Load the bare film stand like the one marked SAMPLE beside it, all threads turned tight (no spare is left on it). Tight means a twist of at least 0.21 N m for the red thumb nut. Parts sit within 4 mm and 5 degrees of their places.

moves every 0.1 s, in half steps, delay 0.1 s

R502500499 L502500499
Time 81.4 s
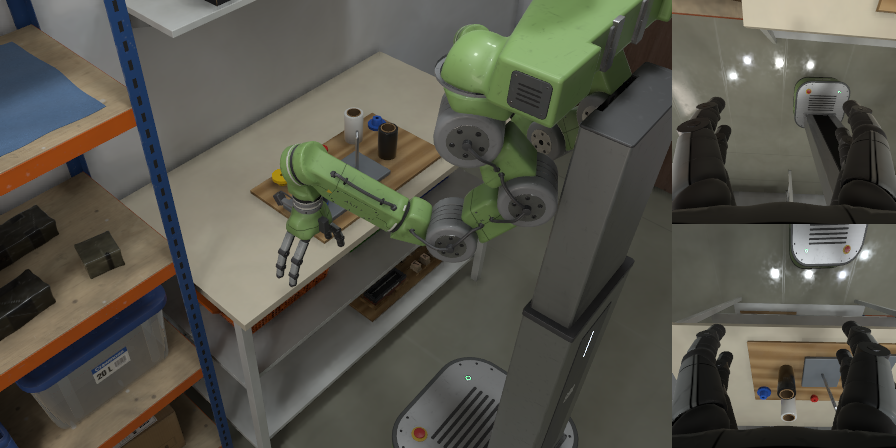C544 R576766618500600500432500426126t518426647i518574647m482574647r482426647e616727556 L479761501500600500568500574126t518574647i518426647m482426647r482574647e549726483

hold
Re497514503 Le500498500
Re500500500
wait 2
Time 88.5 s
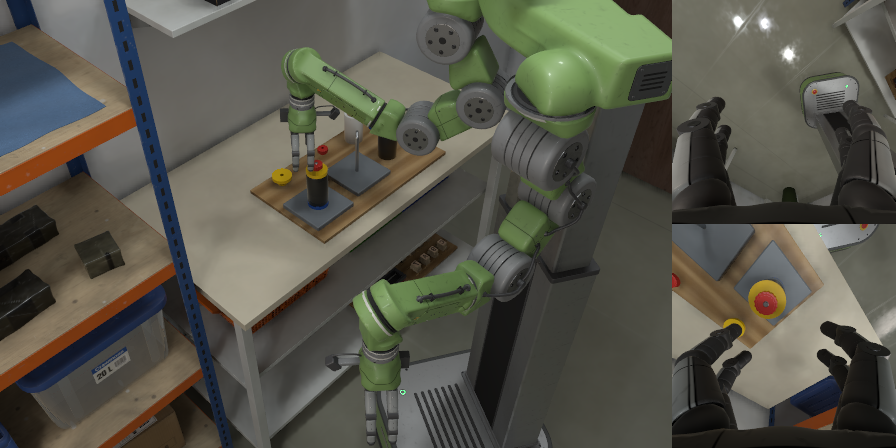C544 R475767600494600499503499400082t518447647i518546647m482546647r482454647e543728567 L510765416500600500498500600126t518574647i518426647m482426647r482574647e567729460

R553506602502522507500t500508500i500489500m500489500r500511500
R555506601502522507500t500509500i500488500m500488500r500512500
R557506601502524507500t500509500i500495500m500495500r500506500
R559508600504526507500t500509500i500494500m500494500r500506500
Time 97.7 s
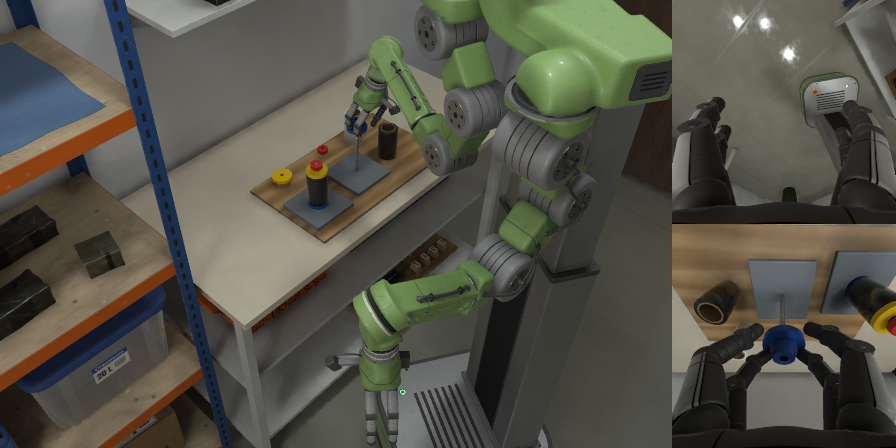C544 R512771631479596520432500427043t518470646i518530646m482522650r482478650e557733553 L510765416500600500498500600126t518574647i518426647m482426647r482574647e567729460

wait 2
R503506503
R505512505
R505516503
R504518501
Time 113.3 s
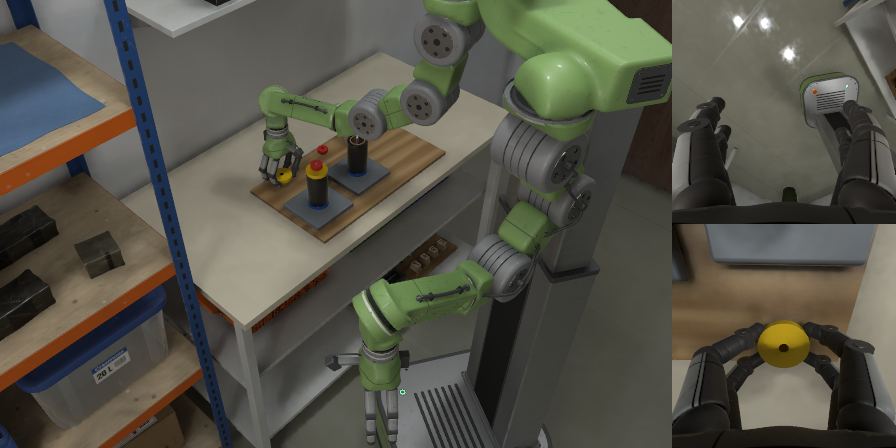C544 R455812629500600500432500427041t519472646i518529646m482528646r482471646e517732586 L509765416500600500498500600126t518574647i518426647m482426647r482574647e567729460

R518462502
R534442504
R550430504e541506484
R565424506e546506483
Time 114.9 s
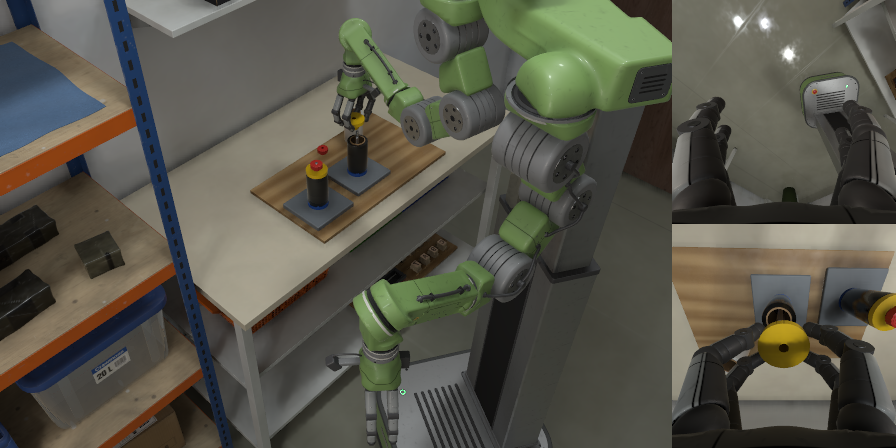C544 R509770635499600500432499427041t519472646i518529646m482528646r482471646e547727572 L510765416500600500498500600126t518574647i518426647m482426647r482574647e567729460

R508502500
hold
hold
R502506500
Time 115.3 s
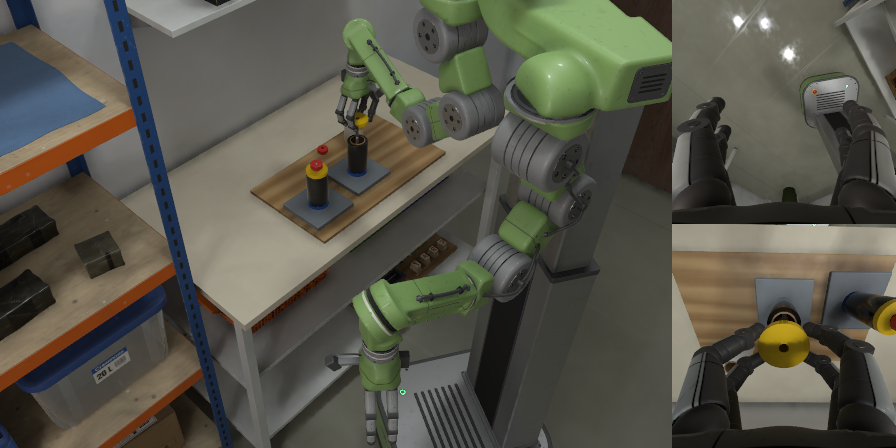C544 R509770635500600500432500427041t519472646i518529646m482528646r482471646e547727571 L509765416500600500498500600126t518574647i518426647m482426647r482574647e567729460

R502512499
R500514498502500500500
R500516500
R502518500
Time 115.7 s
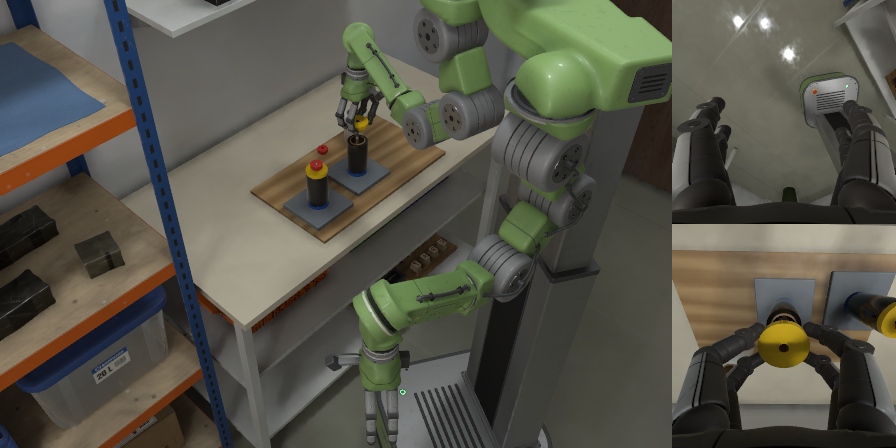C544 R509774635500600500432500427041t519472646i518529646m482528646r482471646e547729571 L509765416500600500498500600126t518574647i518426647m482426647r482574647e567729460

R502520499
R502524500
R502530500
R502534500
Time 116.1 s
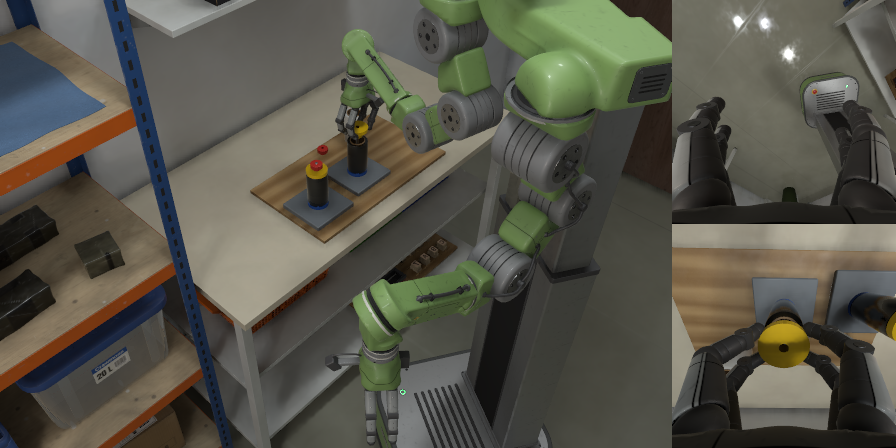C544 R509779635500600500432500427041t519472646i518529646m482528646r482471646e548732570 L509765416500600500498500600126t518574647i518426647m482426647r482574647e567729460

R500536498e501522496 Le500498500
R502532500
R502526500
R502512500
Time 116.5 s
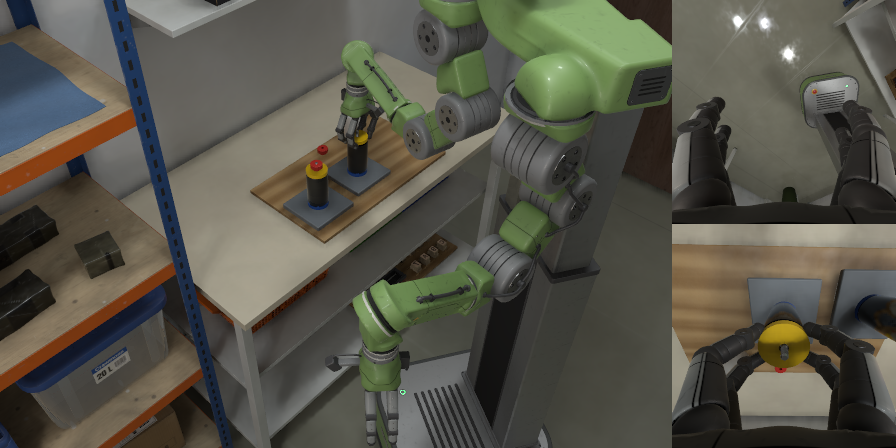C544 R509785635500600500432500427040t519472646i518529646m482528646r482472646e548735570 L509765416500600500498500600126t518574647i518426647m482426647r482574647e567729460

R502506500
hold
R502504500
Rt499508498i501485496m501487497r501514496
Rt500503499i500495499m500496499r500505499
R502502500t500499500i500501500m500501500r500499500
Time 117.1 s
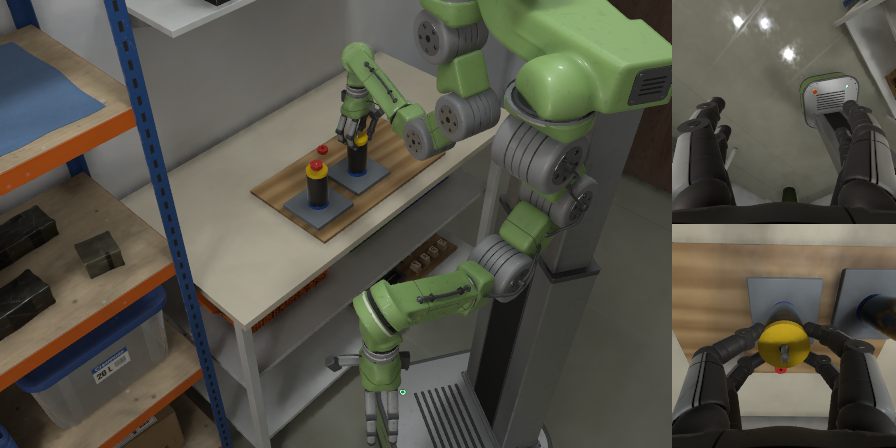C544 R509785635500600500432500427041t519472646i518529646m482528646r482471646e548735570 L510766416500600500498500600126t518574647i518426647m482426647r482574647e567729460

Rt500499500i500501500m500501500r500499500
R502498500t500498500i500501500m500501500r500498500
R497484505t500498500i500502500m500502500r500498500
R488470514500496500500t500494500i500505500m500506500r500494500
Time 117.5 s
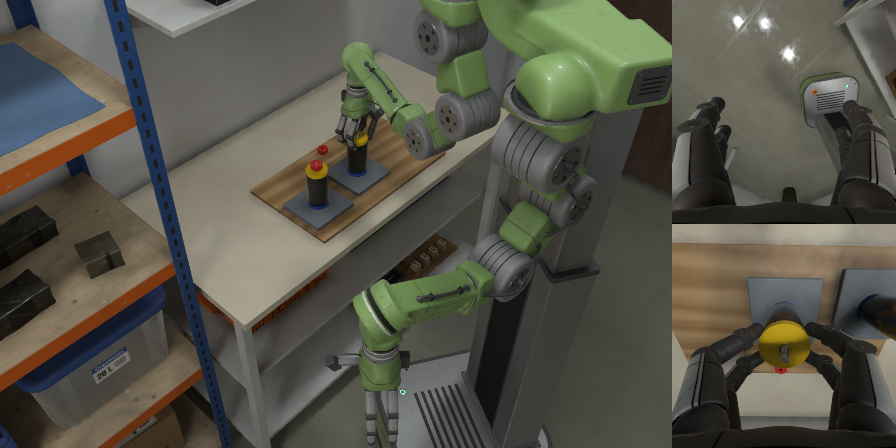C544 R509785635500600500432500427046t519470646i518532646m482531646r482469646e548735570 L509765416500600500498500600126t518574647i518426647m482426647r482574647e567729460

R468470535500484500500t500491500i500508500m500508500r500493500
R450480558500468500500t499491500i500507500
R437506571498454500500t499496501i500505501m500504501r500496501
R434528574500444500500i500501501
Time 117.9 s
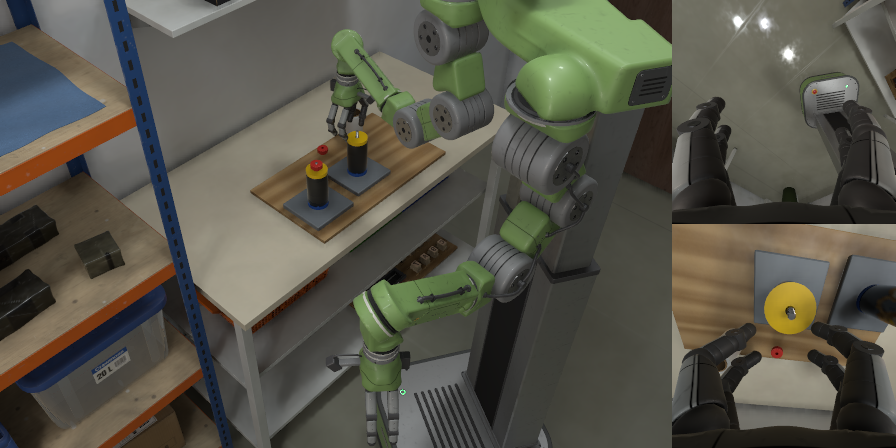C544 R499781646500600500449500414064t518460646i518540646m482538646r482463646e540732582 L510766416500600500498500600126t518574647i518426647m482426647r482574647e567729460

R435548570500438500500i500499500
R443562562502438500500t500501500
R455572548501446502500
R468574535503456503500i500499500
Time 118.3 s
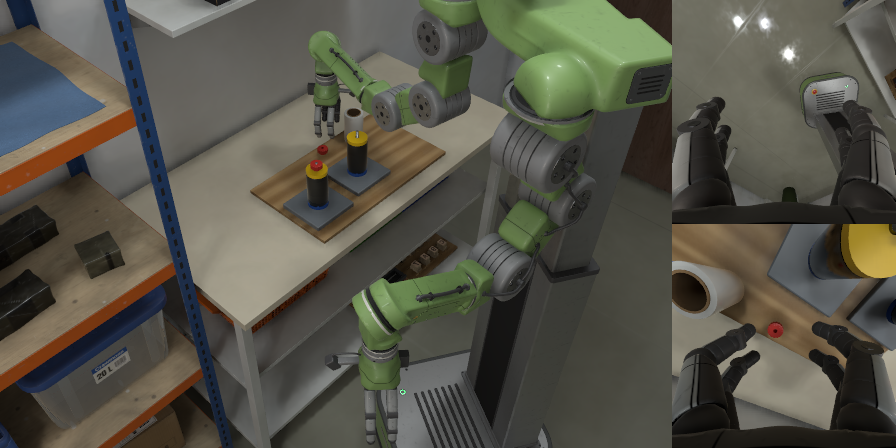C544 R486796660501600498493498400061t518461647i518539647m482539647r482461647e530732596 L509765417500600500498500600126t518574647i518426647m482426647r482574647e567729460

R483564518504472501500
R494548507504486501500
R500524500
R502508499
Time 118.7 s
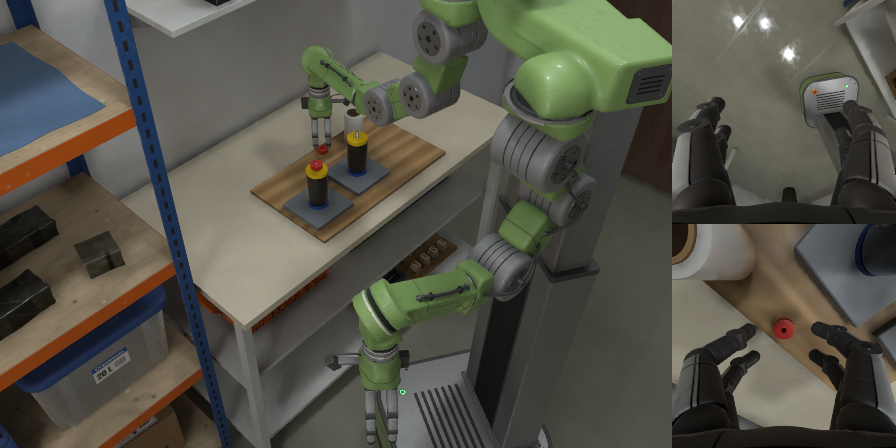C544 R484804662501600500503500400061t518461647i518538647m482539647r482461647e527733599 L509765416500600500498500600126t518574647i518426647m482426647r482574647e567729460

hold
hold
R502510499t500503500i500497500m500497500r500503500
R502524499t500508500i500492500m500492500r500508500
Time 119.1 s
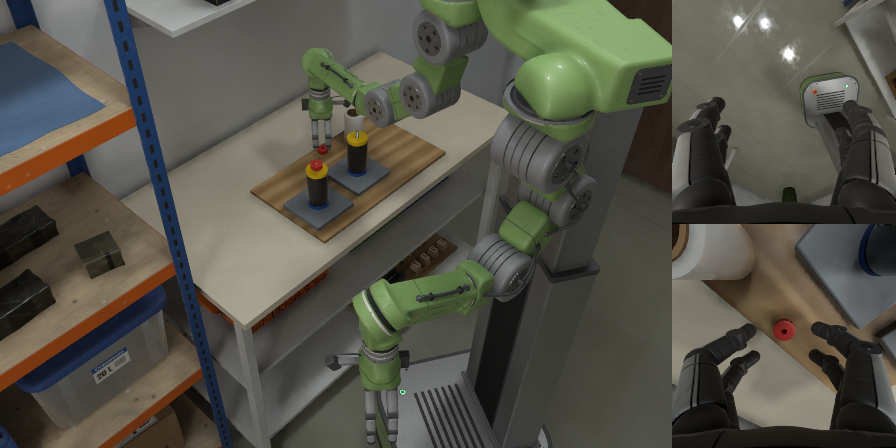C544 R484806662501600500503500400058t518463647i518537647m482537647r482463647e527733599 L509765416500600500498500600126t518574647i518426647m482426647r482574647e567729460

R504536499t500512500i500488500m500488500r500512500
R502538499500500502500t500512500i500488500m500488500r500512500
R502532499t500502500i500498500m500498500r500502500
R502522499t500505499i500493498m500492498r500508498
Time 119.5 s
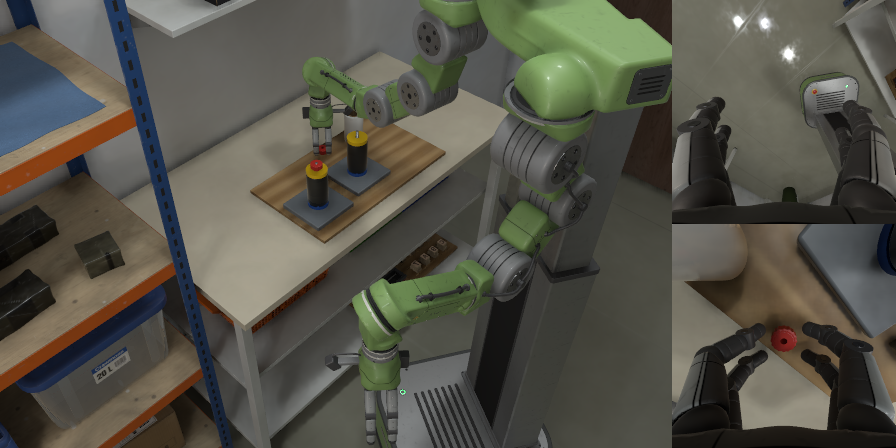C544 R484814662500600499503499400038t518473647i518527647m482527647r482473647e527733600 L509765416500600500498500600126t518574647i518426647m482426647r482574647e567729460

Rt500502500i500498500m500497500r500503500
R502502499t500502500m500497500r500503500
Rt500504499i500494499m500494499r500507499
R502498499t500499500i500501500m500499500r500501500
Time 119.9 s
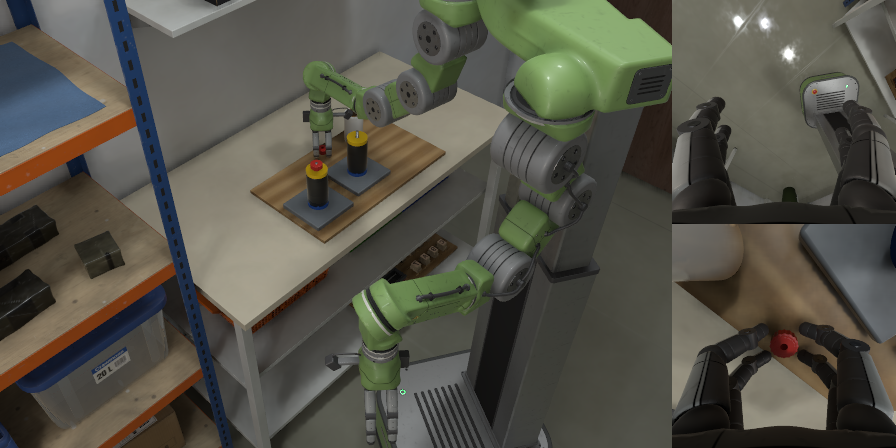C544 R484815662500600500502500400032t518476646i518524646m482523646r482477647e526733600 L509765416500600500498500600126t518574647i518426647m482426647r482574647e567729460

Rt500503500i500495499m500495499r500505499
Rt500503501i500497501m500497501r500503501
Rt500509501i500491501m500492501r500508501
Rt500511501i500490501m500491501r500509501
Rt500504499i500496499m500495499r500505499
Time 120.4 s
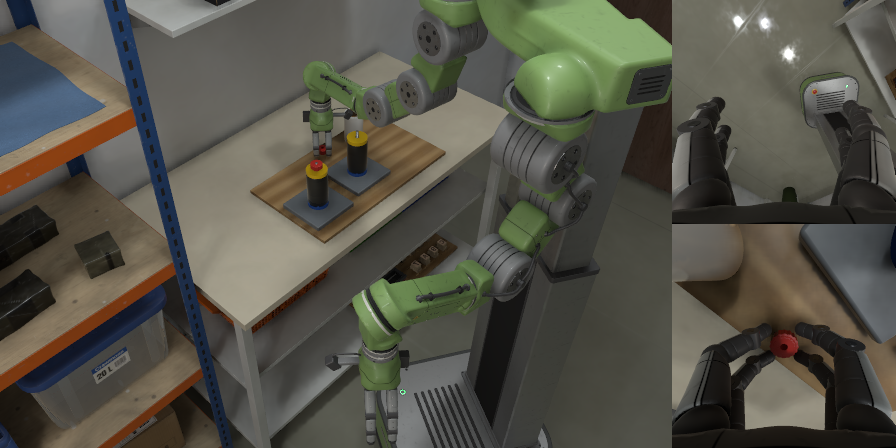C544 R484815662500600500502500400019t518482647i518518647m482517647r482483647e527733600 L509765416500600500498500600126t518574647i518426647m482426647r482574647e567729460

Rt500502500i500498500m500498500r500502500
Rt500503499i500497499m500497499r500503499
Rt500507498i500491497m500492497r500509497
Rt500507498m500491497
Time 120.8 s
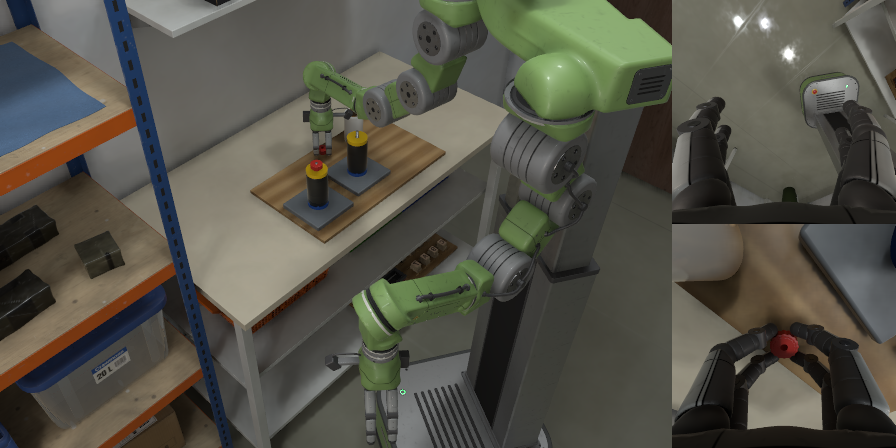C544 R484815662500600500502500400010t518487647i518514647m482513647r482488647e527733600 L509765416500600500498500600126t518574647i518426647m482426647r482574647e567729460

Rt500507497i500490496m500491496r500510496
hold
Ri500490497m500492497
hold
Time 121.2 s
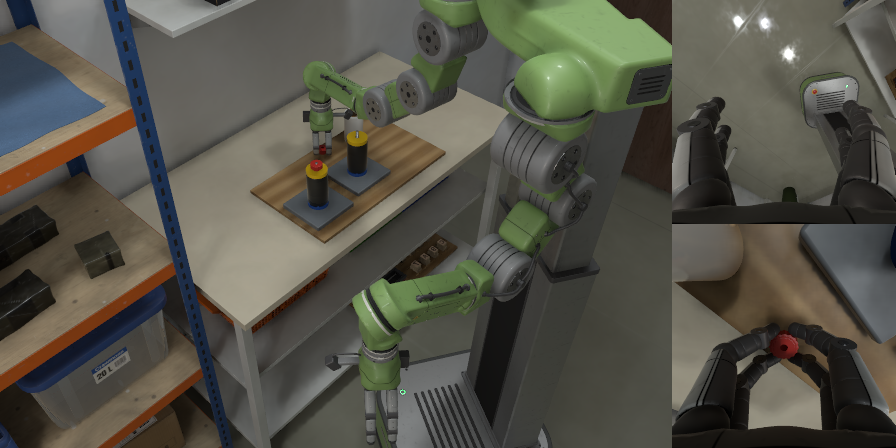C544 R484815662500600500502500400008t519489646i518513646m482510646r482490646e527733600 L509765416500600500498500600126t518574647i518426647m482426647r482574647e567729460

R502494499
R505478497
R508460494500498500500
R514438485500484500500
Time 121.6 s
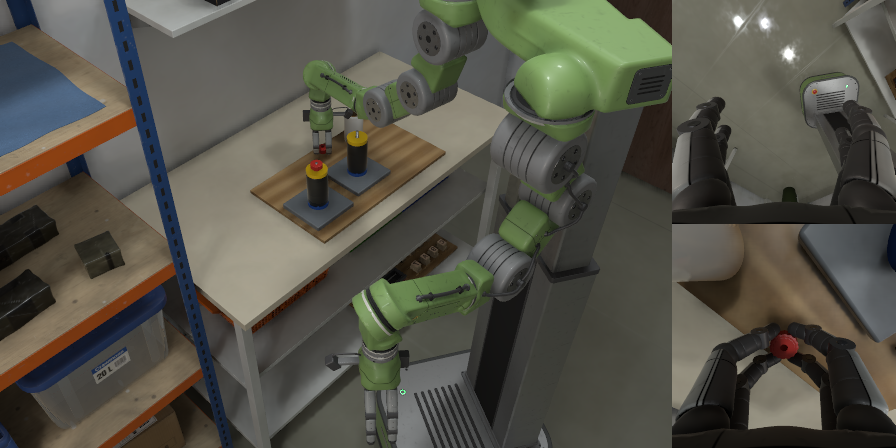C544 R484812662500600500503500400007t519489646i518512646m482510646r482490646e528734599 L509765416500600500498500600126t518574647i518426647m482426647r482574647e567729460

R522422477500466500500t500506498i500490496
R531412469500450500500t500507497i500489495m500491496r500510496
R537410460500440500500t500508497i500488495m500490496r500511496
R542412455500434500500t499509496i500487494m500489495r500512495
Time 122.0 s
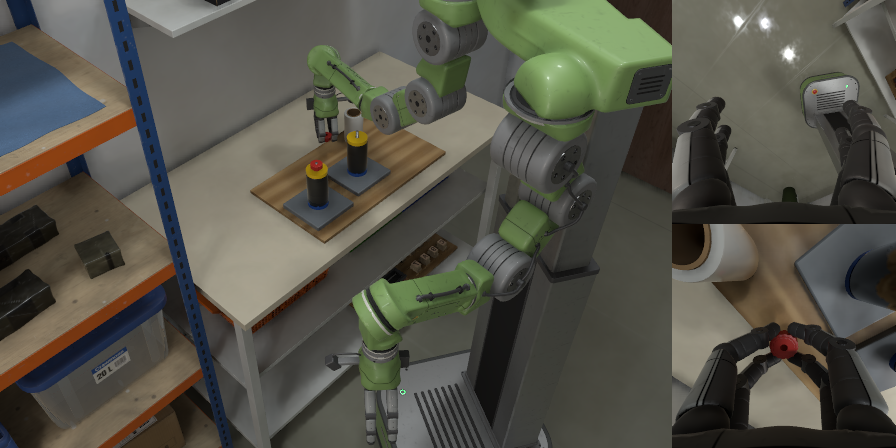C544 R489796657499600501529501404007t519489646i518512646m482510646r482490646e533735591 L509765416500600500498500600126t518574647i518426647m482426647r482574647e567729460

R545418454499432498500m500490496
R550424449499432498500
R553430445499434498500
R556444442499444498500
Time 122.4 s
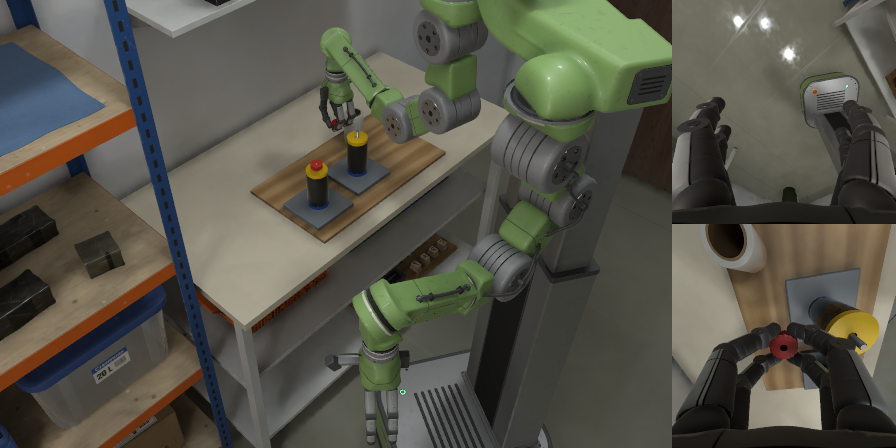C544 R500777645500600501575501433006t519489646i518511646m482510645r482490646e540735582 L509765416500600500498500600126t518574647i518426647m482426647r482574647e567729460

R553460443498456500500
R544482455498472500500
R531498469498486500500
R517506484
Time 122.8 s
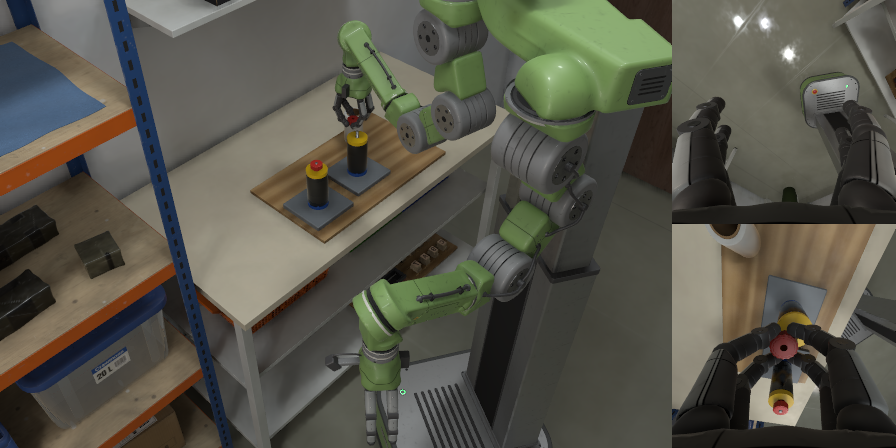C544 R508772636499600502587501451006t519489646i518511646m482510645r482490646e546735573 L510766416500600500498500600126t518574647i518426647m482426647r482574647e567729460

Rt499506498i500492497m501494498r501507497
hold
R500498500498500500500
hold
